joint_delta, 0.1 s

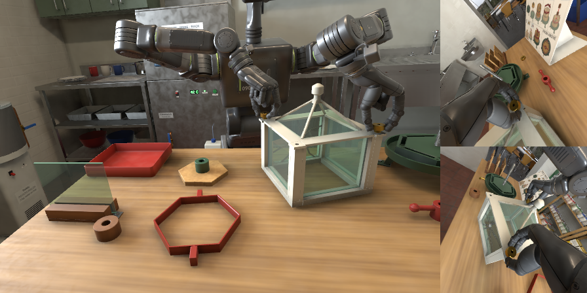R joints 129 40 -105 119 -86 50 -151, 440 -39 186, 0 0 -100, 60 80 0, 22, tips 16 28 124, 25 65 126, 6 65 125, -10 43 56, -22 42 51. L joints 119 15 -108 64 83 -111 127, 614 191 184, 0 0 -100, -6 -100 0, 22, tips 14 -29 124, 24 -66 126, 5 -66 126, -10 -43 56, -22 -41 51. Torso joints 177. Base. Camera 1163 -196 399, -92 3 -39, 6 100 -7

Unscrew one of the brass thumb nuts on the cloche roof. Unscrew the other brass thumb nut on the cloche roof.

R540470471537396543758504t500499500i500501500m500503500r500500500l500500500 L536560477624472604376504t501503500i500499500m500499499r500500500l501501501 B500500500
